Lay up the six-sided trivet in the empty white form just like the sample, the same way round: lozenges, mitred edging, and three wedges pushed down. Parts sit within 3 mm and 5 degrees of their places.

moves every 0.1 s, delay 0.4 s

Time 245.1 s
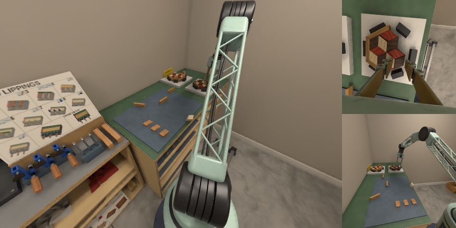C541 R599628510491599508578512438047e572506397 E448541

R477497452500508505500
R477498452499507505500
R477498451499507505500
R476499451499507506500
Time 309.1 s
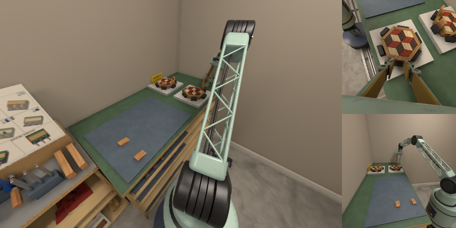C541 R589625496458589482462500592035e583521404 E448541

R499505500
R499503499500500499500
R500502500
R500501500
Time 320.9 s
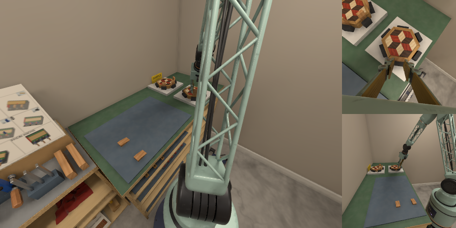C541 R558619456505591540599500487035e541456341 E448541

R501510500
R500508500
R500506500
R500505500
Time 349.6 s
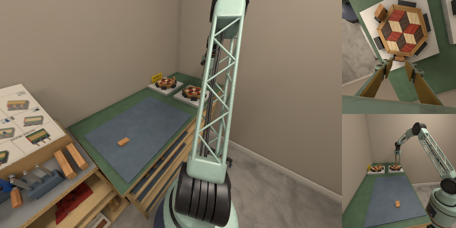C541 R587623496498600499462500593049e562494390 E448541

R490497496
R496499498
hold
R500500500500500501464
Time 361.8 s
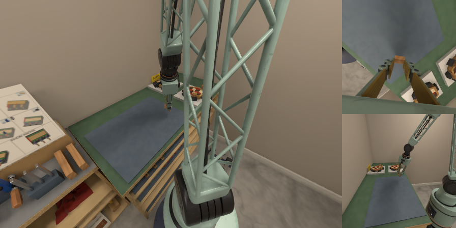C541 R507619408495596527489473596035e526446312 E448541

R545502532501512507500
R544501532502511508500
R544502533502511509500
R544501532502511510500
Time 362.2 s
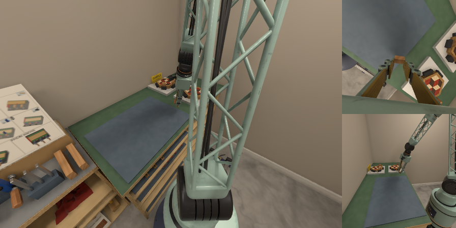C541 R525619421489596527508473596035e534449322 E448541

R543501533502511511500
R543500533502511512500
R543500534502510514500
R543501534502510515500
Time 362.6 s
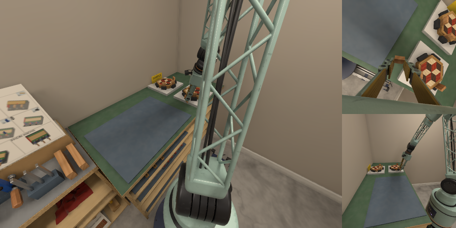C541 R548619437478593531530477592035e547454334 E448541

R543502533502510516500
R540502532502509516500
R537503529502508516500
R530504524502506514500
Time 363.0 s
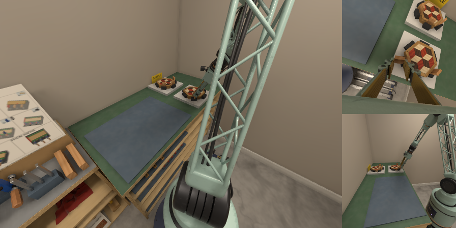C541 R565619450467588534546484587035e563462346 E448541

R519505516502504510500
R508504509501503506500
R502503504
hold
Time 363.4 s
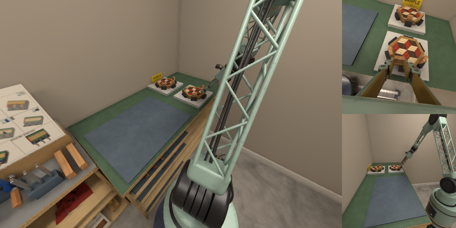C541 R582620463451579538558496581035e581474357 E448541

hold
hold
hold
R499505499
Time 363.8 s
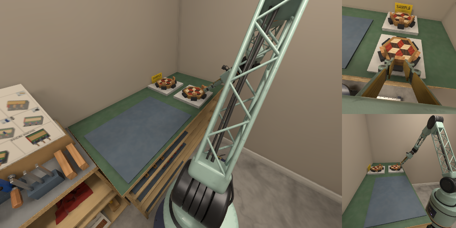C541 R586621467447574541561500579035e585477360 E448541

R499510499
R500513499500501500500
R501512499
R500510500
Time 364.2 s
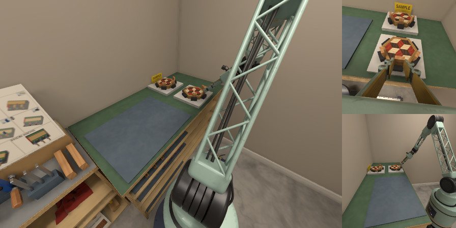C541 R586622466447574541561500579035e585477360 E448541

R499508501
R499506500
R500504500
R500502500
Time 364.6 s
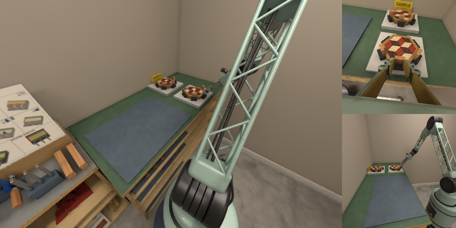C541 R586627466447574541562500579035e587479362 E448541

hold
hold
hold
R500500500500500500514
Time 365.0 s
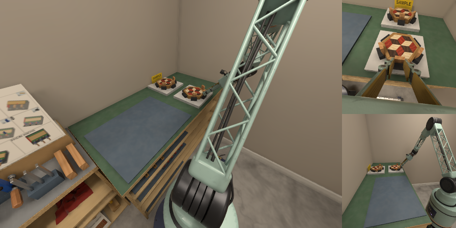C541 R585629466447574541562500579035e587480363 E448541

hold
hold
hold
R500495501
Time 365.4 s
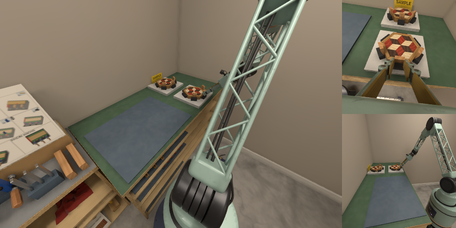C541 R585629466447574541562500579040e587480363 E448541

R498486501
R495479503
R492477506
R491482507
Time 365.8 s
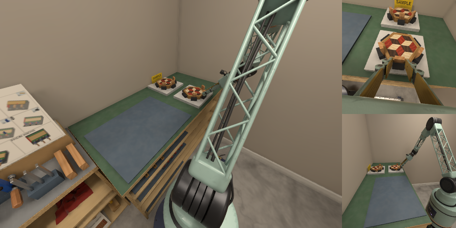C541 R585629467447574541562500579049e587480363 E448541

R493489506
R495496504
hold
hold
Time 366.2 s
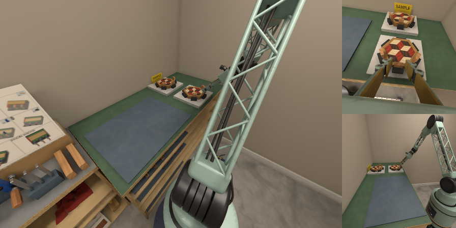C541 R582620469448575541562500579049e583476360 E448541

R501500500500500500464
R500500500
hold
hold
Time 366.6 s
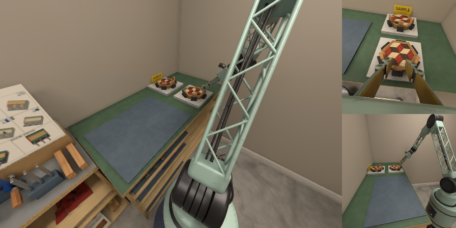C541 R581619470448575541562500579049e582475360 E448541

hold
hold
hold
R500503500
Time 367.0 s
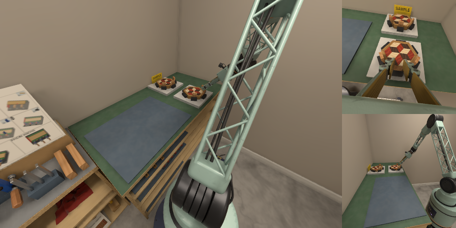C541 R581619470448575541562500579013e582475360 E448541

R500506500
R500507500
R500505500
R500503500
R500502500
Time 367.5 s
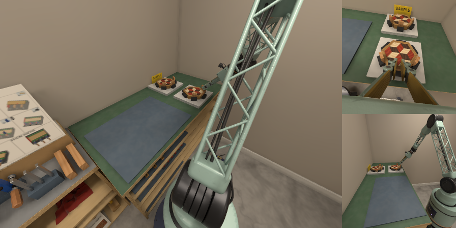C541 R581620470448575541562500579013e582476361 E448541

hold
R500501500
hold
hold
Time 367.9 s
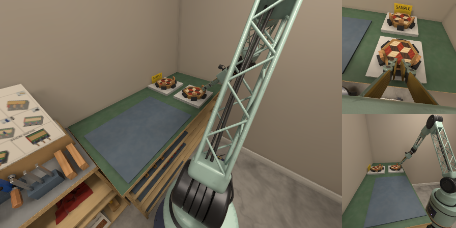C541 R581622470448575541562500579013e582477361 E448541

hold
R500494500
R500487500
R500477500
R500469500500500500540
R500464499500500500540
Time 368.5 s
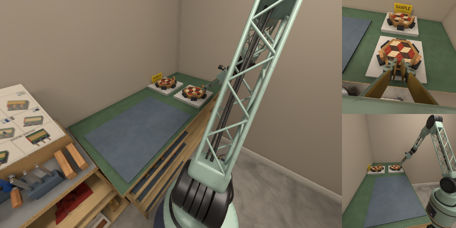C541 R581621470448575541562500579013e582476361 E448541

R500463500500500501540
R500472500500499501540
R500483501500499500540
R500493501500500501540
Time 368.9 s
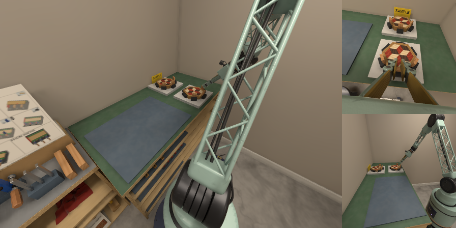C541 R581610469448575541562500578013e579471355 E448541

R500498500500500501540
R501500500500500501540
R500500500500500500540
R500501500501500500540
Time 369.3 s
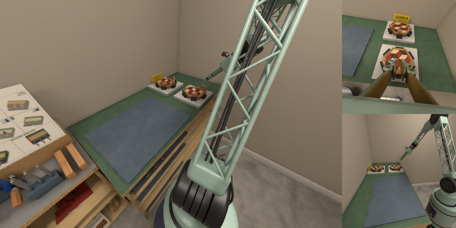C541 R581599470448575541562500579032e577468351 E448541

R499500500501500500540
R500500500500500500540
R500500500500500500537
hold
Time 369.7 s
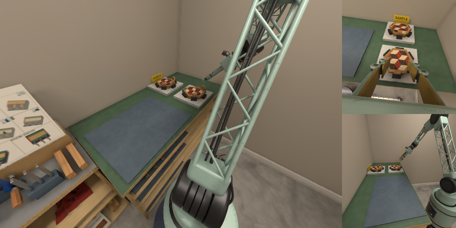C541 R581599470448574541562500579089e577468351 E448541

R500500500
hold
hold
hold
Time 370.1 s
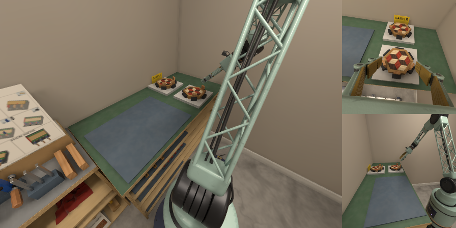C541 R581599470448574542562500579140e577468351 E448541

hold
hold
hold
hold
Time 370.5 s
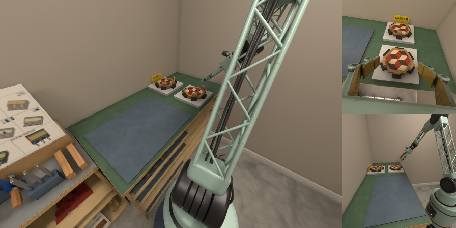C541 R581599470448574542562500579140e577468351 E448541

hold
hold
hold
hold
